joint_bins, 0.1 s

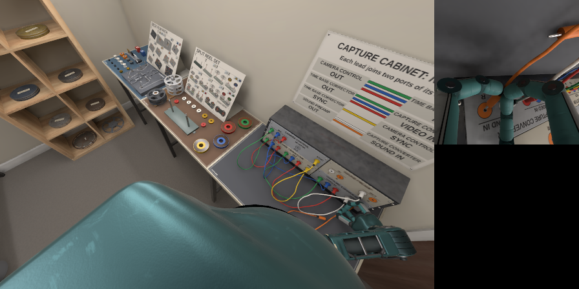R joints 41 30 69 8 -73 -113, 557 -260 898, 54 46 -71, -2 84 54, 3, tips 0 -15 138, 4 3 136, -9 5 135. Torso joints 732. Base. Camera 81 48 1614, 40 37 -84, 68 -73 0

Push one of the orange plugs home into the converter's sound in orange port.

128 129 127 128 128 128 0 128 128 128 128 128 128 128 128 128 128 128 128 128
